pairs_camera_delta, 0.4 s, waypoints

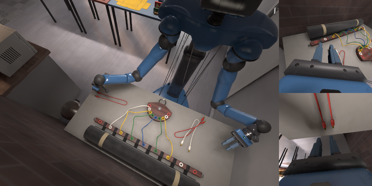R -370 -38 1104, -38 25 89, -38 84 -39, 27. L 524 322 769, -78 59 20, -49 -78 38, 22. Base. Camera 1080, -1 -43 -90

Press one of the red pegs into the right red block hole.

R: position x=-2 y=+0 z=+2 rotation rx=-0.1 ry=+0.2 rz=-0.1 | L: position x=-2 y=-1 z=+0 rotation rx=-0.1 ry=+0.1 rz=-0.1 | base forward=+0 left=-2 turn_left=+0.0
